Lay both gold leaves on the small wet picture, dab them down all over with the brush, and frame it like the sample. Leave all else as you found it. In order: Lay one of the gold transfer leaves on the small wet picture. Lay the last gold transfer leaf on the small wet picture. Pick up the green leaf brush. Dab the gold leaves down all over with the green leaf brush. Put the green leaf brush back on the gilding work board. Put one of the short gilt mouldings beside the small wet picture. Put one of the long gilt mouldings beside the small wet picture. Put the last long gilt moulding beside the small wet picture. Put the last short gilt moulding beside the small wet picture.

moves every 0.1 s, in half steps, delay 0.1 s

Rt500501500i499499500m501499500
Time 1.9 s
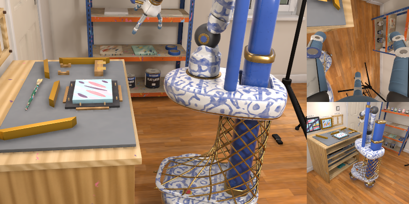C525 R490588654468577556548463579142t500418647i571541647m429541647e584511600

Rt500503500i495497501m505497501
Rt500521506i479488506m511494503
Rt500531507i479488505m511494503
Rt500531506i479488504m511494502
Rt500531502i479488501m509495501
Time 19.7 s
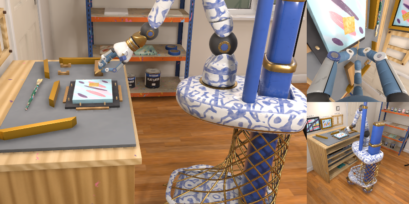C525 R450623582425566494439435545017t500490647i506504646m472516647e540513587

R503506391501494494500
R503508393501494492500
R503516409499494494500e493510448
R502524436500496496500e486514457
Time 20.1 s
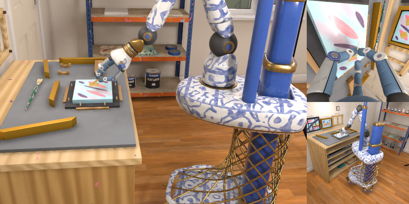C525 R451626559429570492434438542017t500490647i506504646m472516647e539514576

R502528462e479514472
R500528484
R499518494
hold
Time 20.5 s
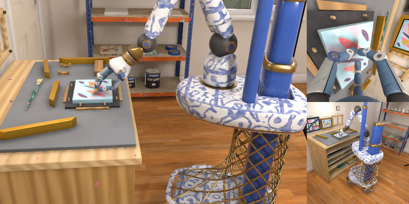C525 R451631554430570491433438542017t500490647i506504646m472516647e535517571

hold
R500500502
hold
Ri503501500
hold
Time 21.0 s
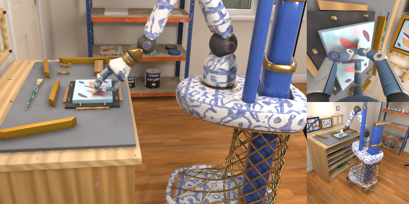C525 R451632554429570491433438542017t500490647i506504646m472516647e535517572

hold
Ri503502500
Ri503502500
hold
Ri503502500
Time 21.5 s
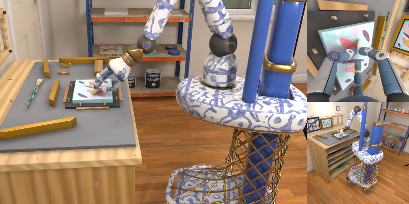C525 R451632554429570491433438542021t500490647i511506646m472516647e535517572

Ri503502500
hold
Ri503502500
Ri504502500
hold
Ri504503501
R506498501i504502501
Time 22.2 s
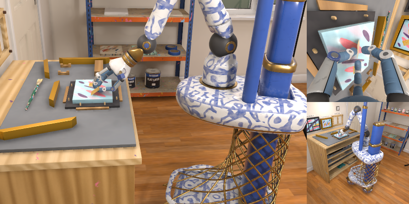C525 R451632554429570491433438542024t500490647i516509646m472516647e535517572

R516498502
R524492504
R528478503500500498500
R527460505506494499500
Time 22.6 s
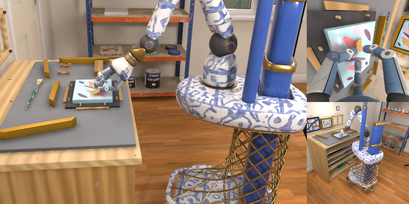C525 R455630555429570491433438542027t500490647i519511647m472516647e540515573

R515440511518482502500
R505432514526474501500
R499442512526474501500
R497462508520480502500
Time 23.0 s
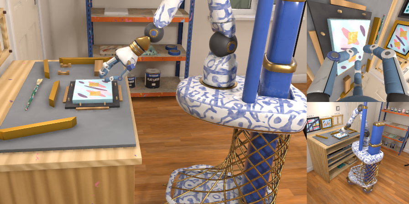C525 R458618557430571490429433523027t500490647i520511647m472516647e553510577

R496484504512490501500
hold
hold
hold
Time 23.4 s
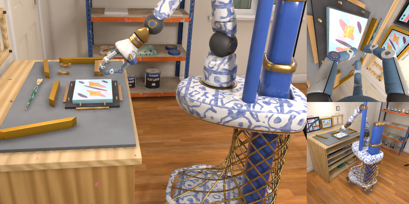C525 R458614558430571491428431513027t500490647i520511647m472516647e554509578

R500500500t500498501i501501501m499501501
Rt500484505i512507504m490506503
Rt500459507i530517505m475514504
Rt500443502i543525501m464521500
Rt500447496i541524496m466520497
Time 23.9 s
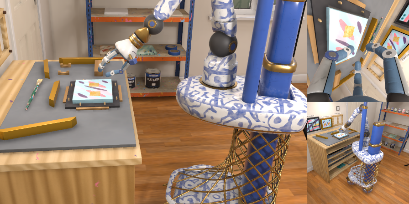C525 R458614558430571491428431513068t500465654i537521652m458525651e554509577

Rt500463492
hold
hold
hold
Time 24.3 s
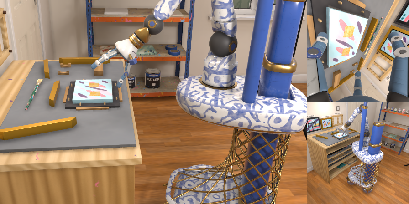C525 R458614558430571491428431513142t500418647i570540647m430541647e554509577

R482502502501498490500t500505501i498499500m501499500
R460506504504494480500t500516500i493496500m506496499
R430512503507490465500t500513500i490494500m510494499
R408516503509488453500t500510499i490495499m509495499e406548429
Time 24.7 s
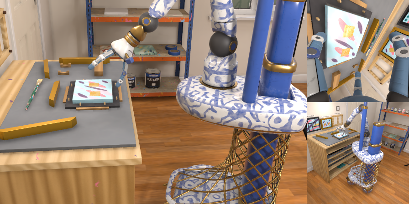C525 R452616558439578490421439510134t500427647i566538647m434538647e547512571

R394520505513486446500t500505500i491495500m509495500e377572434
R394524509515486446500t500504500i490494500m510494500e360596450
R406524503511486453500t500504500i490494500m510494500e364608469
R416524500510488459500t500505500i490494500m510494500
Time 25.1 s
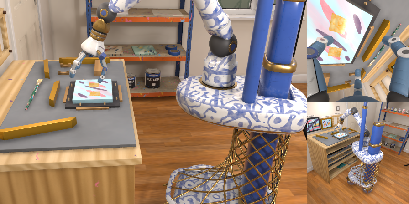C525 R431621559474596494404474496111t500435647i554531647m445532647e519531560

R430522499509488465500t500507500i490494500m510494500
R445520497507492473500t500508500i490494500m510494500
R466512497504494483500t500508500i490494498m510494499
R486504497501496494500t500508500i490494494m510494495
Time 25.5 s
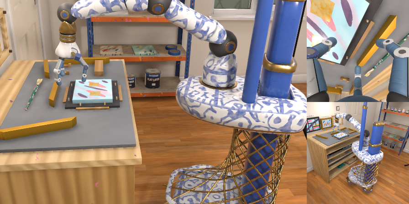C525 R419626559499600500401499489087t500443647i542524647m457525647e499556563

R496498498t500508500i490494490m510494491
Rt500508500i489494488m511494487
Rt500510496i490494491m510494490
Rt500512491i490495495m510495494
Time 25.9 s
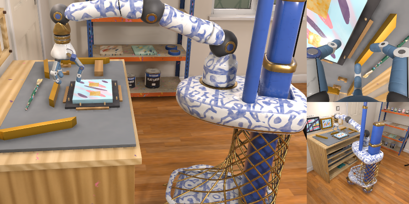C525 R417626559500600500401500487060t500453647i529517636m471517636e498557564

Rt500512488i492496498m508495498
R500498500t500512490m504498500
Rt500510494m503498500
Rt500508497i499499500
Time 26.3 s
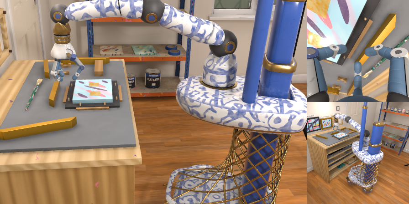C525 R417626559500600500401500487037t500468634i520512632m479512633e498557564

Rt500506499
Rt500500501
Rt500495501i497498498m504498498
Rt500502500i500500501m501500500 B502500500
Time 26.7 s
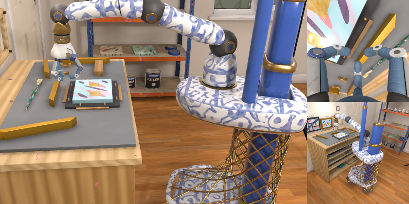C525 R417626559500600500401500487032t500474633i520512632m480512633e498557564

Rt500504499m499500500 B509499500
R500500500i501501501m498501501 B517499500
B525499500
B531498500
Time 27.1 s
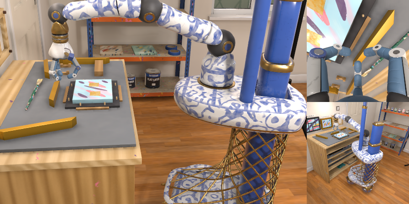C525 R413626561500600500401500487030t500476633i519511633m480511632e492556565

B536498500
B538498500
B538498501
B537497501
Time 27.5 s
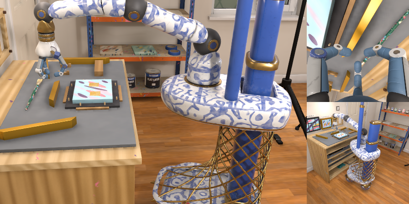C525 R398626564500600500401500487030t500477633i519512633m480512633e477556570

B533498500
B528498500
B522499500
B514499500
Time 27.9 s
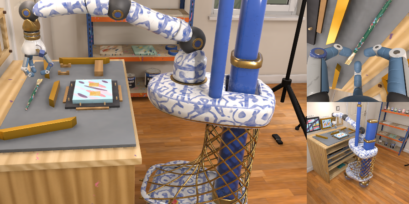C525 R384626568500600500401500487030t500477633i519512633m480512633e465557573

hold
hold
R502500500 B500500500
R500518500
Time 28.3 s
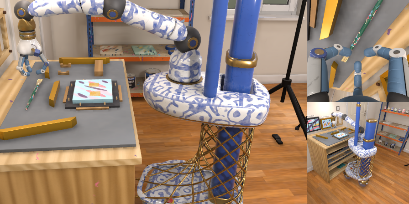C525 R382626569500600500401500487030t500477633i519512633m480512633e463556573

R502536502
R504550502
R504560502500502500500
R502556502
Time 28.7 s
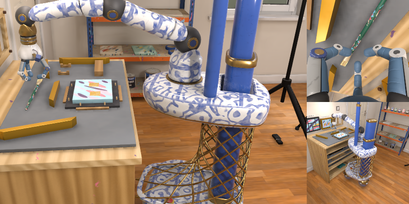C525 R383634569500600500401500488030t500477633i519512633m480512633e463559572

R502542502
R502532500
R500526500
R500514500
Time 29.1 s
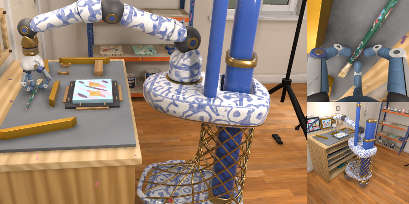C525 R383644569500600500401500488030t500477633i519512633m480512633e462561572

hold
Ri501500500
hold
Rt500502501i498498501m502499500
Rt500504501i497498501m504498500
hold
Rt500504500i496497500m504497500
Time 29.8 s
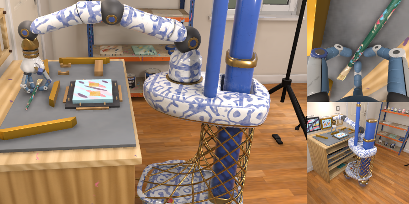C525 R383644569500600500401500488025t500480632i518510632m482510633e462561572

Rt500503500i496497500m504497500
Rt500503500i496497500m504497500
Rt500498500i496498500m504498500
Ri496498500m504498500
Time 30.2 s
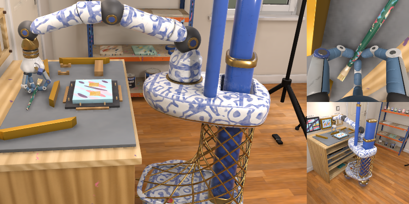C525 R383644569500600500401500488016t500483632i514508632m486508633e462561572

Rt500499500i499500500m501500500
Rt500505499i496498497m505497497
Rt500509496i492495493m509495493
Rt500510494i489493491m511493490
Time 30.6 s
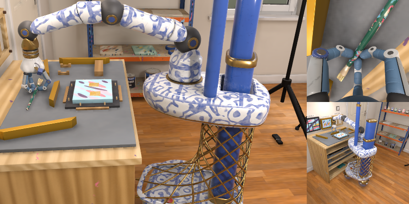C525 R383644569500600500401500488012t500483632i510507631m490506632e462561572

R500500500i492494493m508494493
R500492500t500510495i492493495m507494495
R500478500
R500458500i493493495
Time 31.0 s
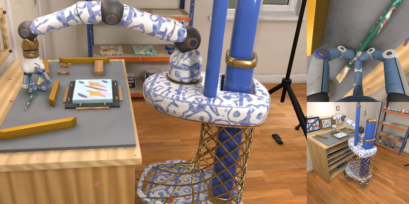C525 R383644569500600500401500488007t500484631i507506630m493506630e462560572

R504442500498504500500i493493494
R523436492492522501500
R545436483484544502500
R564446474476564504500e567406483
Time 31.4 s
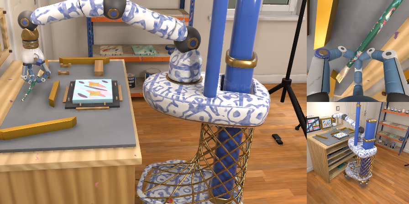C525 R386632568499600496400499499007t500485632i507506630m493506630e468549571

R575462468471576509500e587398481
R581474466471580513500
R585480465476582517500
R587488465478582520500
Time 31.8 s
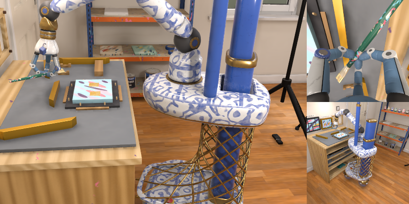C525 R402624560484597480416497554007t500485632i507506630m493506630e489527568

R587494463478582522500t500510494i494492494m507493495
R587498463480582524500
R583502464482578524500
R565502469488562519500
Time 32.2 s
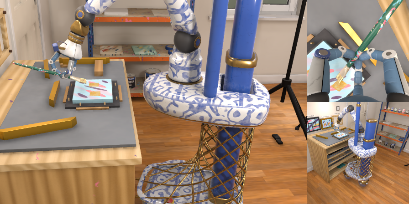C525 R420622552457589485463498593006t500485632i507506630m493505630e513516566

R544502478493544515500
R521502488499524508500
R508500495
hold
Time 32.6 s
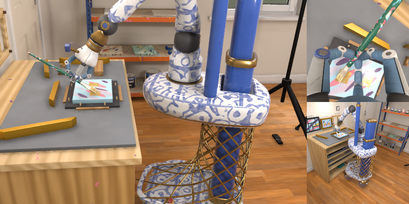C525 R427622549446584495490500600006t500485632i507506630m493505630e523517558

Rt500510493i494491494m506493495
hold
hold
R498500500
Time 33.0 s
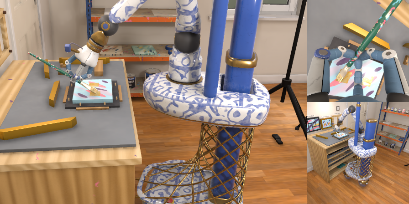C525 R427622549446584495490500600006t500484632i507506631m493505631e523517558

hold
hold
hold
R500504504492496499500
R501508506486490497500
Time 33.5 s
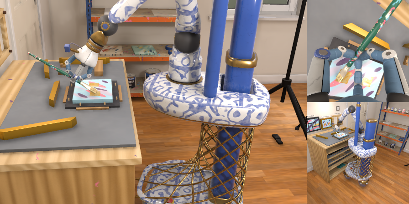C525 R427623548446584494490500599006t500484632i507506631m493505631e521516561

R499506510483488496500t500511492i495491493m505493495
R501502508484488498500e461482588
R499500508482488498500e466488584
R499500510482488498500e473494569
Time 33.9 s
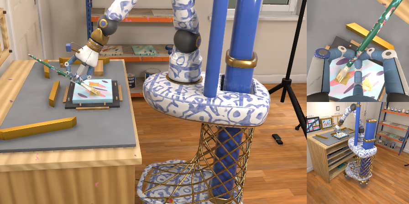C525 R427624549449583480481513597006t500484632i507506630m493505630e513512579

R501502510480486496500e475498555
R499504510471480495500e468504541
R495508513461472496500
R493508513455470496500i495490494m504493496
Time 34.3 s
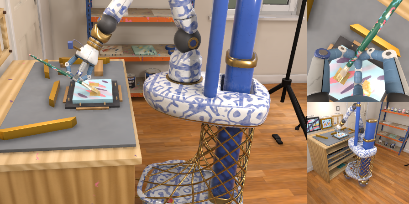C525 R427624551454579458470531590006t500484632i507506630m493505630e506513589

R495508513457472496500
R497506512467478495500
R497510508478486496500
R492524503490492499500
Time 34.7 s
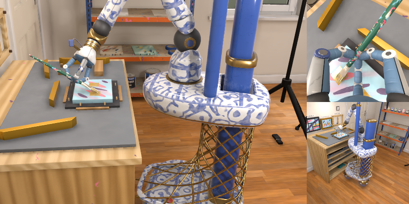C525 R426624552466564432457554572006t500484632i507506630m493505631e494518593

R486534499
R490524499
R498508500500500500500
Ri497489494m504494497
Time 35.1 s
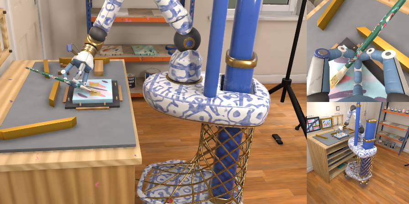C525 R424629552467563429455556570006t500484632i506506630m493504630e489522593

hold
R502496500
R506484501
R512478501
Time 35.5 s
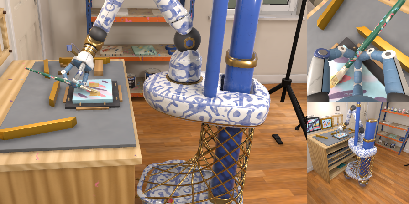C525 R424629552467563429456556570006t500484632i507506631m493504630e490521594

R518484502
R516498502498500500500
R500518500
R490526499t500512491m502494497
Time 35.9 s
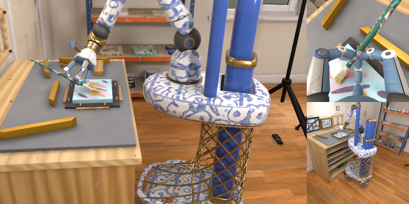C525 R427627553467562429456556570006t500484632i507505631m493505631e491520594

R498504500
R514476501
R522478502
R518496502
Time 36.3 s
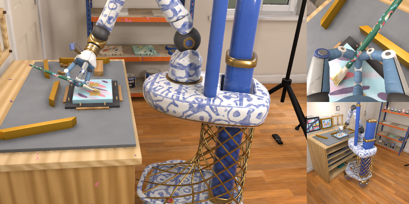C525 R428626553467562429455556570006t500485631i507505630m493505631e493519594

R500518500
R490526499
R498504500
R512478497
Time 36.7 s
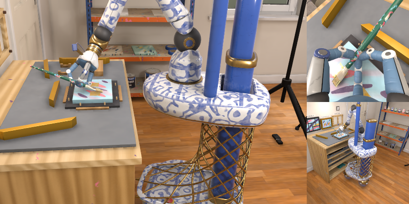C525 R428629553467562429456557569006t500484631i506506630m493505631e491520594

R514476479
R505496465
R492518477
R487526495
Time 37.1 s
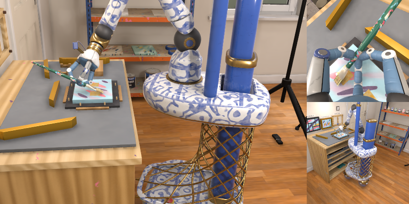C525 R430627548467562429456556570006t500485631i507506630m493505631e493519593

R498502502
R508476501
R502478500
R486496499i498489495
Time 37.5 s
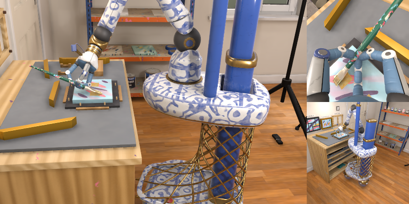C525 R430626548467562429456556570006t500485631i507506630m493505631e494518593

R480518498
R484526500
R500502500
R510476501
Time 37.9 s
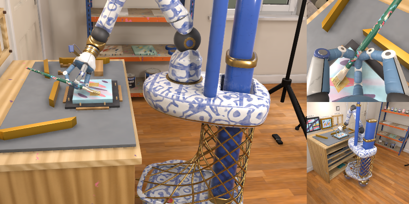C525 R426629548468562429456557569006t500484631i506506630m493505631e491521593

R502478502
R486496499m501493498
R478518498
R484526498
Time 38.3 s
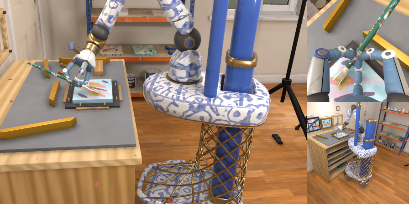C525 R425627548467562429456557570006t500484631i507505630m493505631e490521593

R500502500
R510476503
R502478502
R486496499
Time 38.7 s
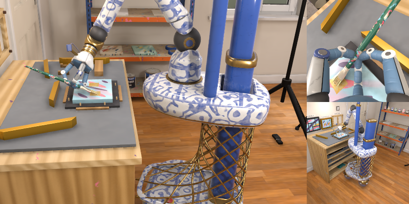C525 R425626548467562429456556570006t500484631i507505630m493505631e492520593

R480520496
R484526498
R500502500
R510476503
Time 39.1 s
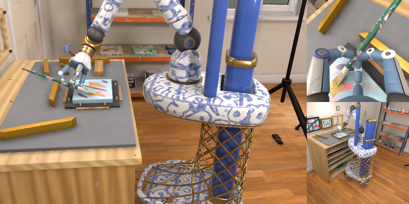C525 R422629547468562429456557569006t500484631i507506631m493505631e488522593

R502476502
R486496499
R480518498e479516490
R484526498
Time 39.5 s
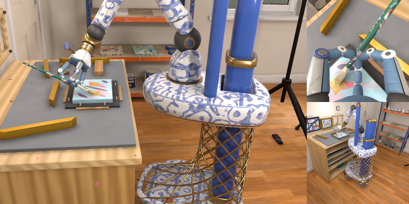C525 R421627548467562429456557569006t500484631i507505630m493505631e488522592

R500502498i498490495m501492497
R511478507
R511478525
R499496534
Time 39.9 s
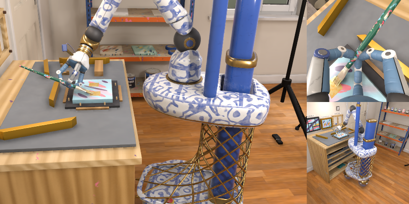C525 R421626548467562429455556569006t500484631i507505630m493505631e490521592

R488518521
R486526503
R498502498
R514476501
